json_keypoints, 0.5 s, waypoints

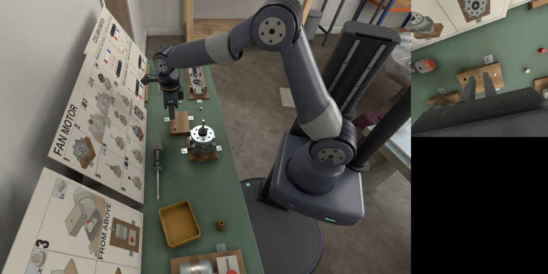R 29 -531 60, 0 0 -100, -88 -48 0, 20. Base. Camera 592 -210 652, -63 -20 -75, -36 93 5
{"arm": {"points": [28.7, -531.1, 179.8, 46.2, -521.2, 59.9, 11.3, -540.4, 59.8]}, "base": [0.0, 0.0, 0.000]}

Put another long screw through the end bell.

{"arm": {"points": [29.7, -528.3, 164.9, 47.3, -518.4, 44.9, 12.4, -537.5, 44.9]}, "base": [0.2, 0.1, 0.000]}
